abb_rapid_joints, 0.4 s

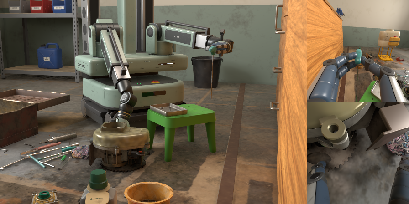R joints 6 53 66 -40 -40 160, 495 -320 22, 25 -44 -86, -76 -64 10, 126, tips 0 -85 140, 12 101 131, -12 100 132. L joints 15 83 51 93 -65 -8, 658 103 469, 64 -77 0, -77 -64 0, 5, tips 0 13 145, 12 -10 145, -12 -8 146. Torso joints 18. Camera 1989 -899 585, -87 45 -21, 46 89 0
T_ROB_R: MoveAbsJ [6.2,52.5,65.7,-39.6,-40.5,160.4], vmax, fine, tool0;
T_ROB_R: g_MoveTo 126.1;
T_ROB_R: Set_thumb [0.0,-85.3,140.4];
T_ROB_R: Set_index [11.5,100.8,130.8];
T_ROB_R: Set_middle [-11.5,99.7,131.8];
T_ROB_L: MoveAbsJ [14.8,82.8,50.8,93.5,-65.0,-8.0], vmax, fine, tool0;
T_ROB_L: g_MoveTo 4.9;
T_ROB_L: Set_thumb [0.0,12.9,144.7];
T_ROB_L: Set_index [11.5,-10.1,145.2];
T_ROB_L: Set_middle [-11.5,-8.1,145.6];
Set_torso [17.8];

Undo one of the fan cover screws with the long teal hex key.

T_ROB_R: MoveAbsJ [5.4,51.9,55.5,-36.1,-41.6,155.2], vmax, fine, tool0;
T_ROB_R: Set_thumb [0.0,-84.7,140.8];
T_ROB_R: Set_index [11.5,101.9,129.8];
T_ROB_R: Set_middle [-11.5,103.6,127.9];
T_ROB_L: MoveAbsJ [14.8,82.9,50.9,93.4,-65.0,-7.9], vmax, fine, tool0;
T_ROB_L: g_MoveTo 0.0;
T_ROB_L: Set_thumb [0.0,-4.1,136.9];
T_ROB_L: Set_index [11.5,6.4,136.6];
T_ROB_L: Set_middle [-11.5,6.7,137.7];
